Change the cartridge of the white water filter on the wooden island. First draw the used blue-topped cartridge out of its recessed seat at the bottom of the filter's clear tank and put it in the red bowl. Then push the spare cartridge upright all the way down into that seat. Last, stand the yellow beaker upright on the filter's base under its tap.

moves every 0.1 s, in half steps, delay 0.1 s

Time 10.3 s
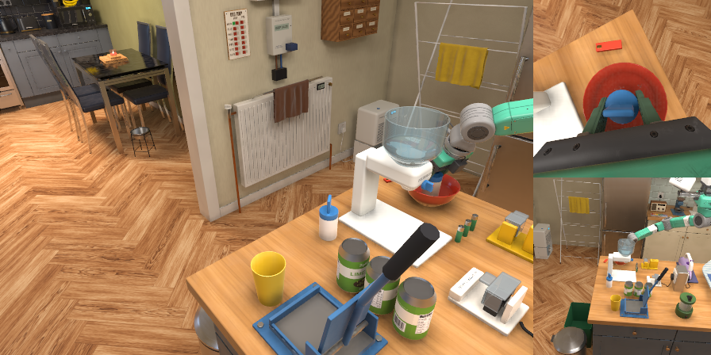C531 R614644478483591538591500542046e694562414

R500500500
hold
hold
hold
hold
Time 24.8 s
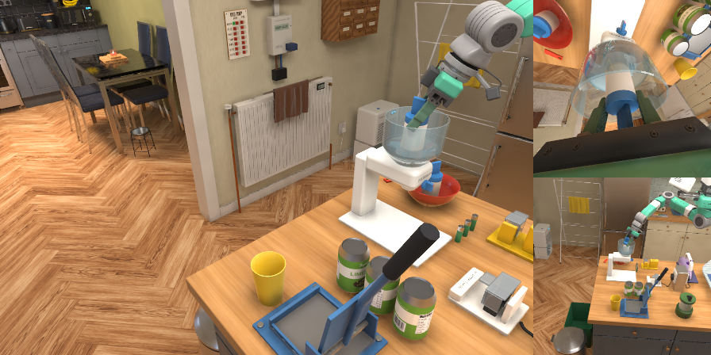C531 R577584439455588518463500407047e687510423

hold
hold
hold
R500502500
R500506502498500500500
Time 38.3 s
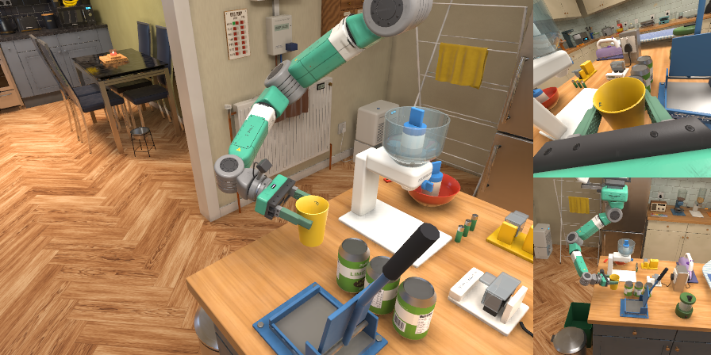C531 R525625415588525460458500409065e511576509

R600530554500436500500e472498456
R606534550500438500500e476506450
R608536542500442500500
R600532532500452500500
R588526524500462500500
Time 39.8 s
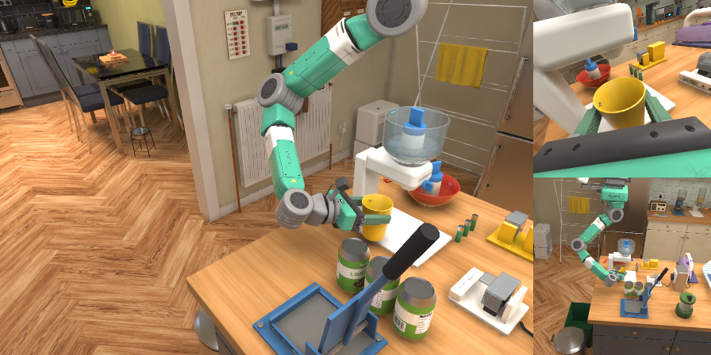C531 R566636432594525525526500403065e506580493

R562506514
R568510516
R562512516
R550512512
R534512508
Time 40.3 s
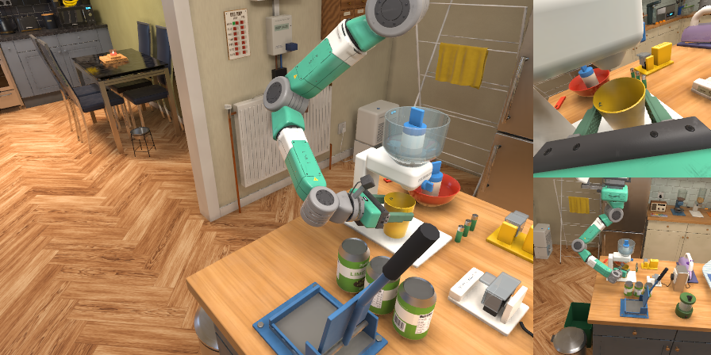C531 R581638436594524525526500403065e510583496

R518508504
R506504502500500500539
hold
hold
hold
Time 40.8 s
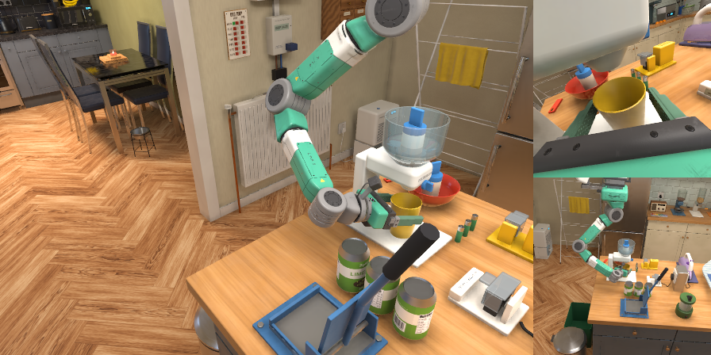C531 R584640437594524525526500403099e511584496

hold
hold
R480498494500500504500
R458494486498500510500
R430484472496500520500
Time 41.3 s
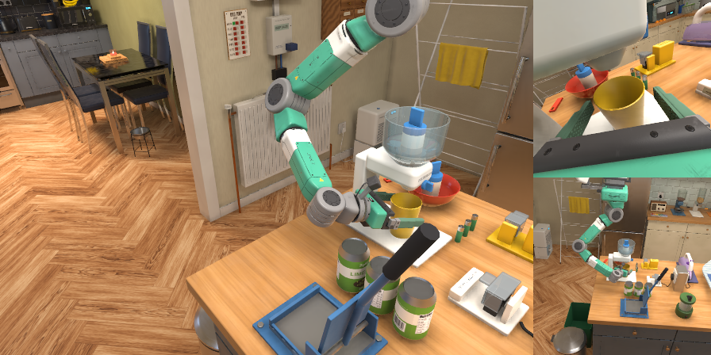C531 R582639436593526525526500403104e511584496

R414474464492500530500
R402462464490502538500
R400454474490500538500
R410448488494500530500
R426448496496500520500
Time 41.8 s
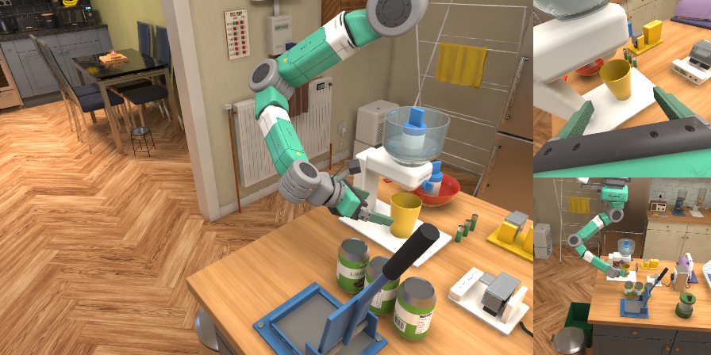C531 R559631428582553522526500403104e500571496

R450456500498500510500
R468468498498500504500
R484482498
hold
R500500500
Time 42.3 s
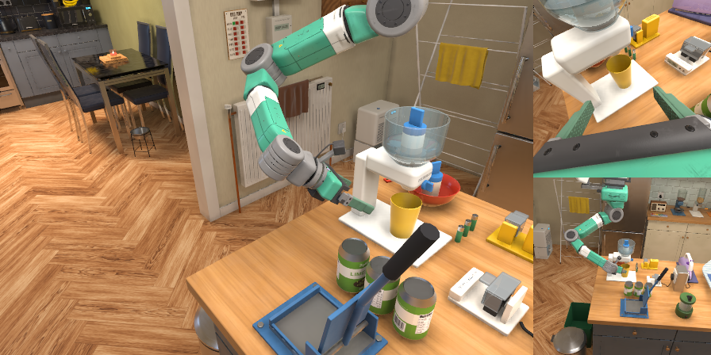C531 R549622428578559520525500403104e496562498

hold
hold
hold
hold
hold
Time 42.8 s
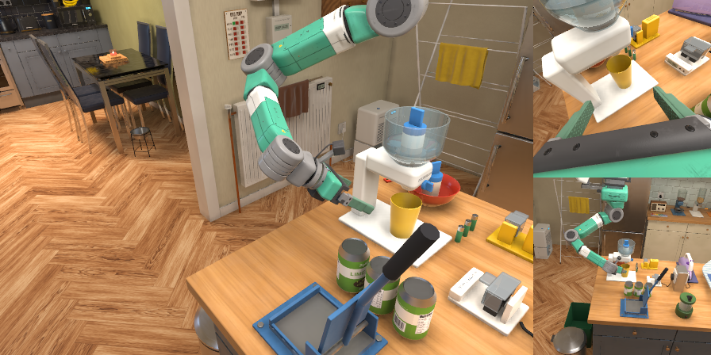C531 R549622428578559520525500403104e496562498

hold
hold
hold
hold
hold
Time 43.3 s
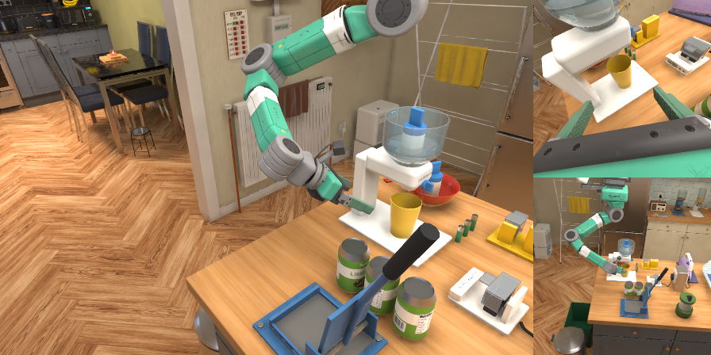C531 R549622428578559520525500403104e496562498

hold
hold
hold
hold
hold
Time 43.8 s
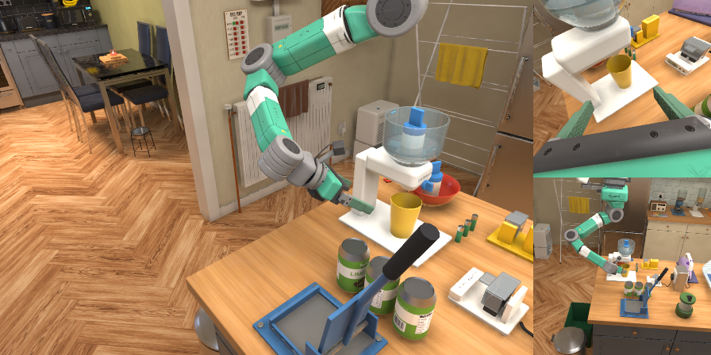C531 R549622428578559520525500403104e496562498

done
